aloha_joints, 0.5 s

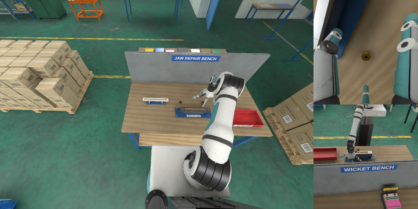R joints 23 70 63 0 47 0, 678 -259 59, 0 0 -100, 92 -39 0, 158, tips 0 -90 147, 110 -36 132, 52 72 147, -52 72 147, -110 -36 132. Torso joints 869. Base. Camera 15 187 944, 56 1 -83, 3 -100 0
[0.399, 1.227, 1.091, 0.005, 0.823, -0.002, 1.00, 0.000, -0.090, 0.147, 0.110, -0.036, 0.132, 0.052, 0.072, 0.147, -0.052, 0.072, 0.147, -0.110, -0.036, 0.132, 0.869, 0.000, 0.000, 0.000]

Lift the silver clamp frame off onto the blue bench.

[0.395, 1.117, 1.183, 0.005, 0.842, -0.010, 0.85, 0.000, -0.073, 0.147, 0.113, -0.037, 0.129, 0.044, 0.060, 0.147, -0.044, 0.060, 0.147, -0.113, -0.036, 0.129, 0.869, 0.000, 0.000, 0.000]
